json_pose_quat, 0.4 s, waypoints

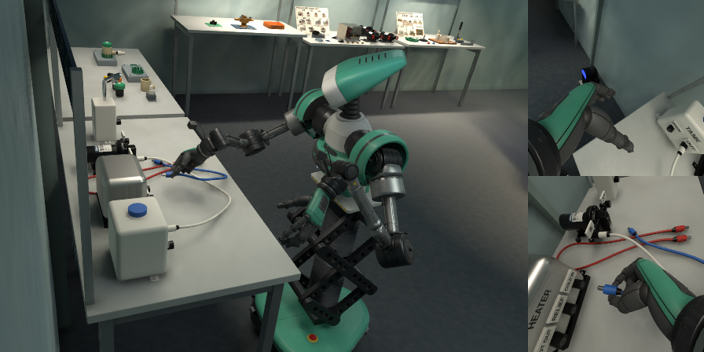R 636 -174 90, 70 20 -68, -4 -95 -32, 6, tips 14 33 124, 16 62 125, 7 45 62, -10 43 55, -22 42 50. L 480 372 227, 67 -42 -61, -33 -91 26, 96, tips 15 12 123, 21 -106 124, 4 -106 125, -13 -107 122, -28 -104 102. Base. Camera 1034 1265 918, -42 -78 -47, -91 40 13
{"right": {"position": [0.636, -0.174, 0.090], "rotation": [0.144, -0.914, 0.080, -0.370], "gripper": 0.006, "thumb": [0.014, 0.033, 0.124], "index": [0.016, 0.062, 0.125], "middle": [0.007, 0.045, 0.062], "ring": [-0.010, 0.043, 0.055], "little": [-0.022, 0.042, 0.050]}, "left": {"position": [0.480, 0.372, 0.227], "rotation": [0.190, 0.891, -0.098, 0.400], "gripper": 0.096, "thumb": [0.015, 0.012, 0.123], "index": [0.021, -0.106, 0.124], "middle": [0.004, -0.106, 0.125], "ring": [-0.013, -0.107, 0.122], "little": [-0.028, -0.104, 0.102]}, "base": [0.000, 0.000, 0.000]}

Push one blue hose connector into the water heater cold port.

{"right": {"position": [0.660, -0.177, 0.075], "rotation": [0.145, -0.916, 0.078, -0.366], "gripper": 0.000, "thumb": [0.019, 0.069, 0.106], "index": [0.022, 0.027, 0.106], "ring": [-0.010, 0.043, 0.056], "little": [-0.022, 0.042, 0.051]}}
